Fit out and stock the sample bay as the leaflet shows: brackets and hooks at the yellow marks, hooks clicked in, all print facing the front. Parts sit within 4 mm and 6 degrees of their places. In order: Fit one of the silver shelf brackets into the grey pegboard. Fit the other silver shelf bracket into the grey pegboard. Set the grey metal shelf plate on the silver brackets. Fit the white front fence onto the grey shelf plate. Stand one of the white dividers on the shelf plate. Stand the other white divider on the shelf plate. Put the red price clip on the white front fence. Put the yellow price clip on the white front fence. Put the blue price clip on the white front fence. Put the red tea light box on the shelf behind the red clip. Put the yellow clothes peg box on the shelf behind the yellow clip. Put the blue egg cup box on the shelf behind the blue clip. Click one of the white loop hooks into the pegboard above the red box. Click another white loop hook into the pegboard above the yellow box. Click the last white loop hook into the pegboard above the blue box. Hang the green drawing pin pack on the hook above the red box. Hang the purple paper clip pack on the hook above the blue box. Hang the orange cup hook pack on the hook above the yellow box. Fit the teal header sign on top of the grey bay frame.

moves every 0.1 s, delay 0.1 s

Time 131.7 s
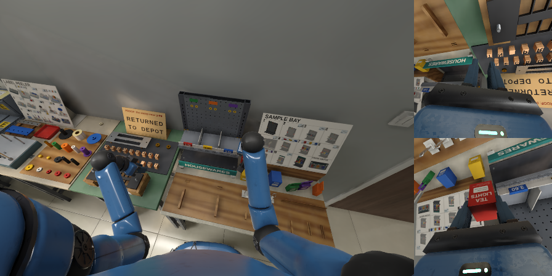C551 R550661353519592535407505536054e549650266 L420678347526591533421501561024e440653261

R453486525503497502500
R453489526502497502500
R453491527501497502500
R453493528501496501500
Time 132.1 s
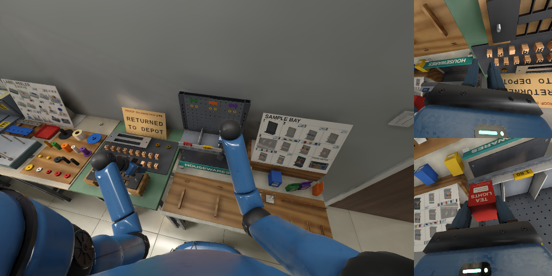C551 R527654366515591538405502533054e541644278 L420678347526591533421501561024e440653261

R453496529501496501500
R454498529500497502500
R455500529500497502500
R455501530499496501500
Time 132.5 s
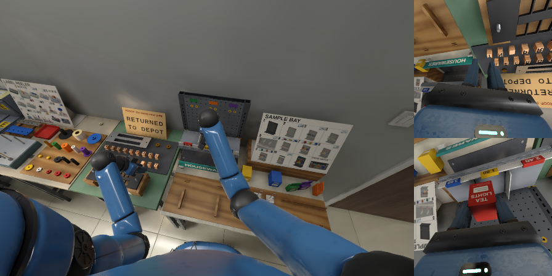C551 R506653379512591539404500528054e531635290 L420678347526591533421501561024e440653261

R455503529499496501500
R456504527498497501500
R459505523498498501500
R469504516498498501500
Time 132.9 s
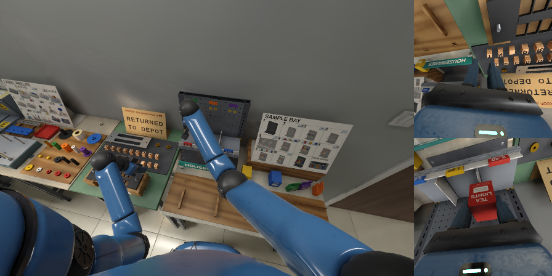C551 R487655392509593536403501524054e520621301 L420678347526591533421501561024e440653261

R480503509
R488501505499499501500
R493500503
R496500502
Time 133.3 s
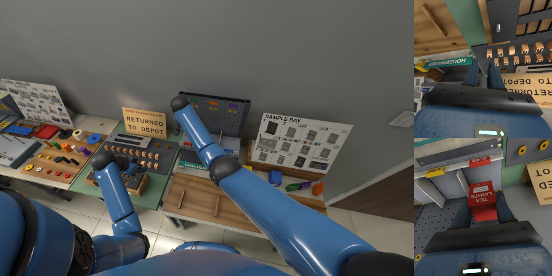C551 R478656396508594534402500522054e514610307 L420678347526591533421501561024e440653261

R498500501
R499500500
R499500500
hold
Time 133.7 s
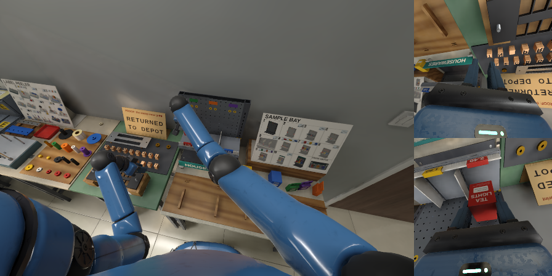C551 R477656396508594534402500522054e514608308 L420678347526591533421501561024e440653261

hold
hold
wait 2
R500513500
R500526499500501500500
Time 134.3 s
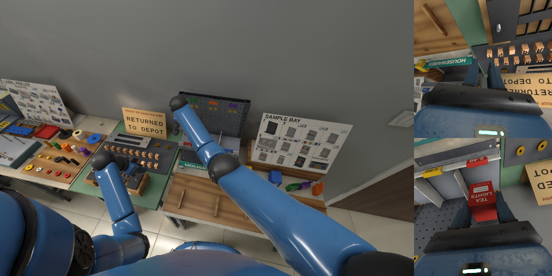C551 R477657397508594534402500522054e513608308 L420678347526591533421501561024e440653261

R501530499
R500526500
R500519500
R500512499
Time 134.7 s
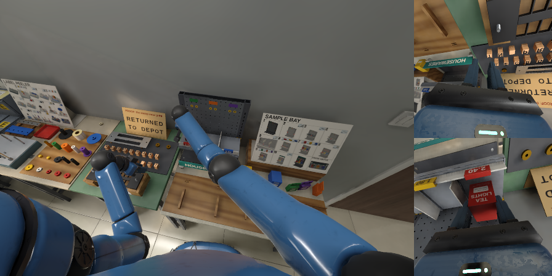C551 R477669396508594534403500523054e513608308 L420678347526591533421501561024e440653261

R500505499
hold
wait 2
R500500500500500500514
hold
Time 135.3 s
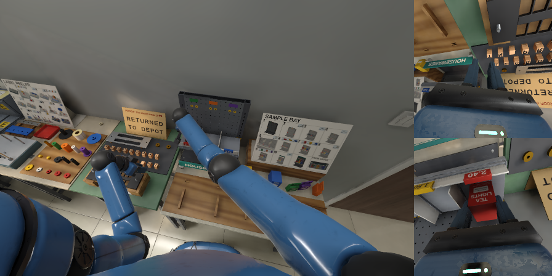C551 R477672396508594534403500523054e513608308 L420678347526591533421501561024e440653261

hold
hold
hold
hold
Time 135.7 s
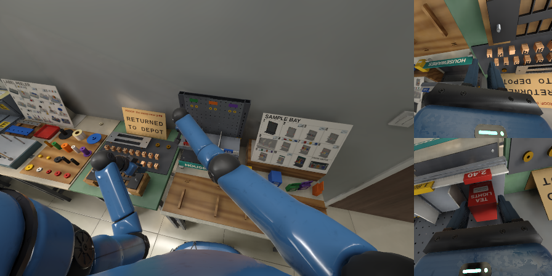C551 R477672396508594534403500523065e513607308 L420678347526591533421501561024e440653261

hold
hold
R500488500
R501476499
R505471493499500500500
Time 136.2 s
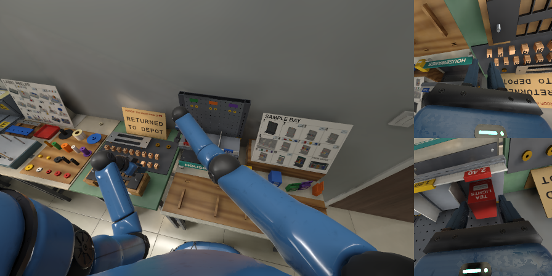C551 R477668396508594534403500523068e513608308 L420678347526591533421501561024e440653261

R512476486497500499500
R521491476496499498500
R529508468496499498500
R533517465495499498500
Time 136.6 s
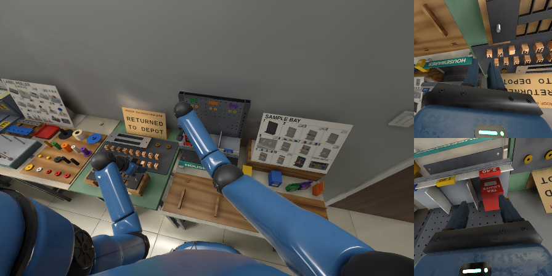C551 R484662388509595530402502522068e517616303 L420678347526591533421501561024e440653261

R534519465495500498500
R535521467496500499500
R535521469497500499500
R537521472497501500500
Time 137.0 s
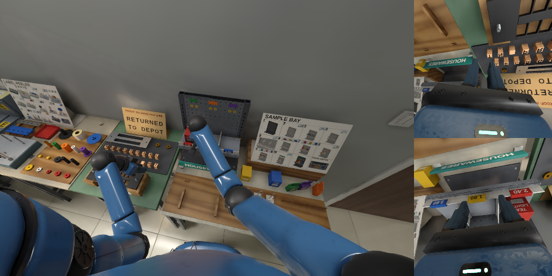C551 R496669375510596525402505521068e526632292 L420678347526591533421501561024e440653261

R539521475
R541522478499501501500
R541523482500502501500
R542523486501503501500
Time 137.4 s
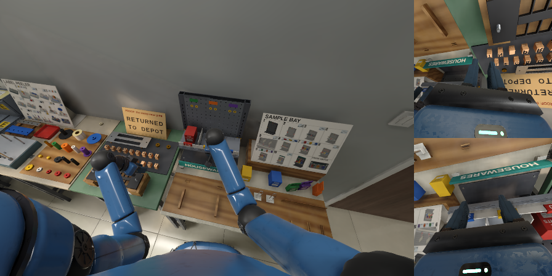C551 R515679363509597523403504522068e537643279 L420678347526591533421501561024e440653261

R542524490502503502500
R542525493502503502500
R542525496502502501500
R542526500
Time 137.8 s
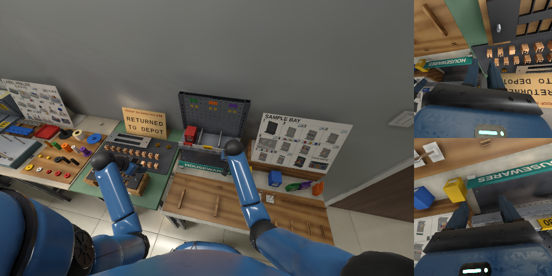C551 R534690358507597525404500526068e547649268 L420678347526591533421501561024e440653261

R541527502
R540528503499499500500
R537526505
R527519504499499500500
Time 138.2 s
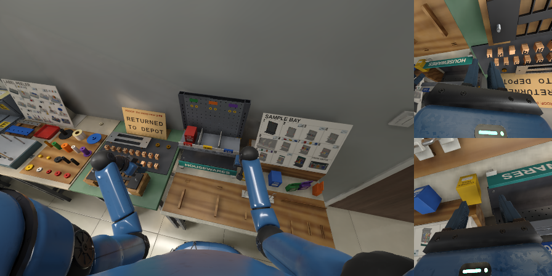C551 R552702359506597525403500526068e552650265 L420678347526591533421501561024e440653261

R517512502499499500500
R511507501
R506504501
R504502500
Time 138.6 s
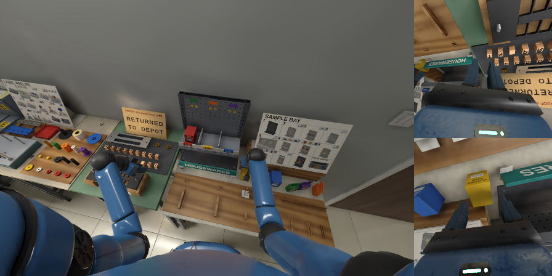C551 R559707360506597524403500525068e554650266 L420678347526591533421501561024e440653261

R503501500500499500500
hold
hold
R500500500
hold
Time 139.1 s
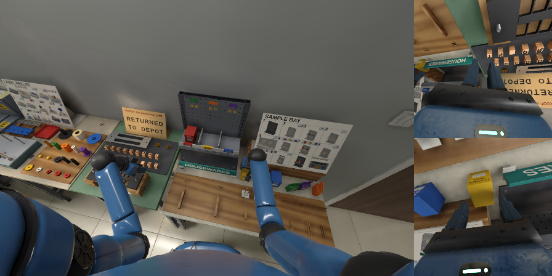C551 R560708360506597524403500524068e554650266 L420678347526591533421501561024e440653261

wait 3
R500514500499500500500
R500527500
R500526499
R500519500
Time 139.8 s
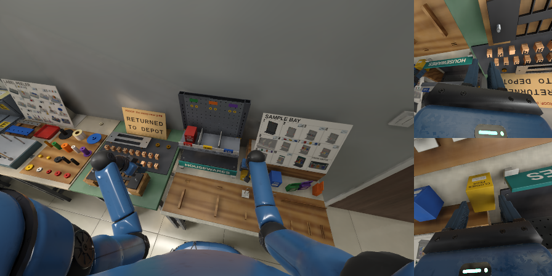C551 R560713360506597523403500524068e555649268 L420678347526591533421501561024e440653261

R500510500
hold
R500500499
hold
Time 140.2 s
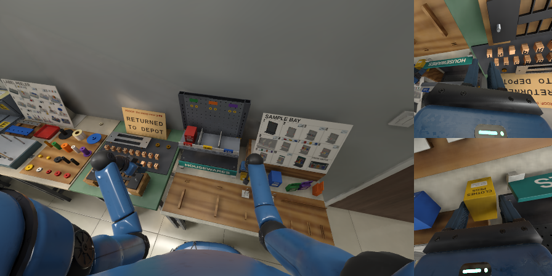C551 R560719360506597523403500524068e555649268 L420678347526591533421501561024e440653261

R500500500500501500460
R500500500500501500460
R500500500500500500460
R500500500500500500460
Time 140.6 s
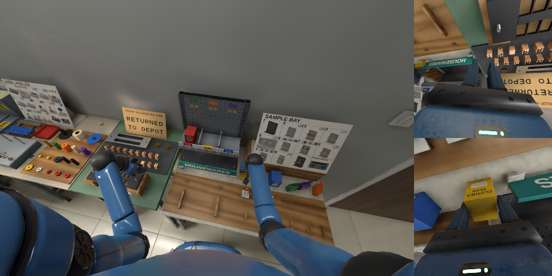C551 R560720360506597523403500525061e554649268 L420678347526591533421501561024e440653261

R500500500500500500490
R500500500500500500490
R500500500500500500490
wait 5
R499488499
R498474497500501500500
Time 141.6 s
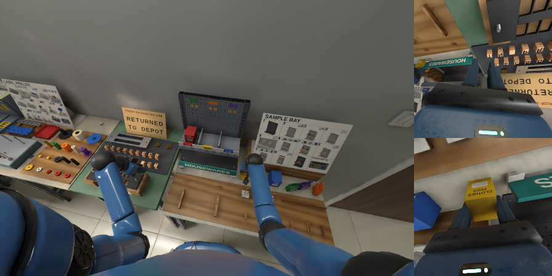C551 R560719360506597523403500525054e554649268 L420678347526591533421501561024e440653261

R494463491501505501500
R489457483502510502500
R484455477502512502500
R480456476502513502500
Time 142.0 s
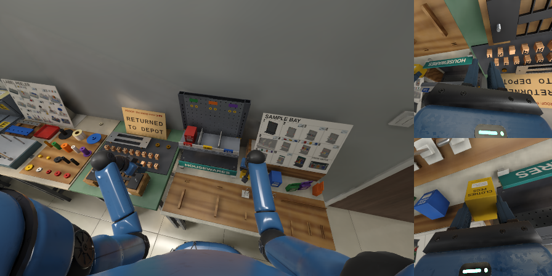C551 R557702355507597525406498534054e554651262 L420678347526591533421501561024e440653261

R477457481502511503500
R474457487503508503500
R470457495503503501500
R468457503503499501500
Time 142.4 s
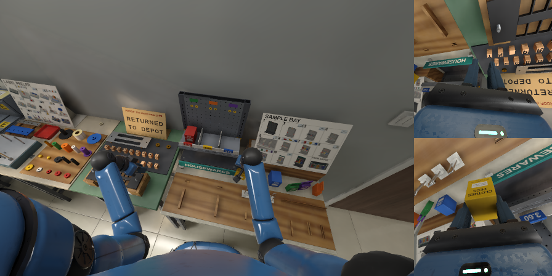C551 R546683348507596528412493547054e552652256 L420678347526591533421501561024e440653262

R466459511502496501500
R464462516502493500500
R462466522501491499500
R463471527501491499500
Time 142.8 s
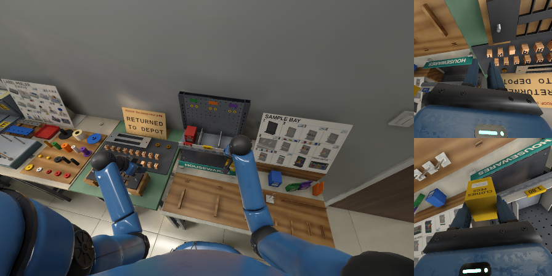C551 R531666353505595532409491540054e547650265 L420678347526591533421501561024e440653261

R465477533500492499500
R467483537499493498500
R470489542498493498500
R474494545498494499500
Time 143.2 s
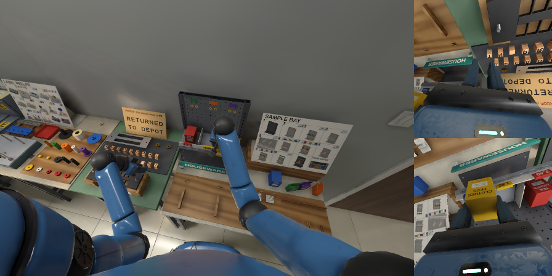C551 R516657368504595531404495529054e538641283 L420678347526591533421501561024e440653261

R479498546497496499500
R484501544496497498500
R490501534497498498500
R494501522499499499500
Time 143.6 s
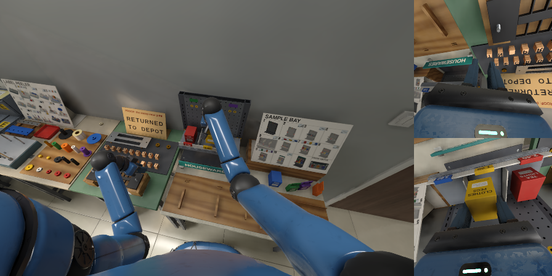C551 R507657388505597525403499523054e531627300 L420678347526591533421501561024e440653261

R497501512499499500500
R499500507 L500499499
R500500505
hold
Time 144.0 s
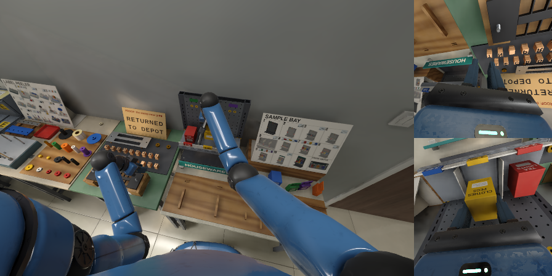C551 R506657393505597524402500522054e529620306 L420678347526591533421501561024e440653261

R500500501
R500499501
hold
R500499500
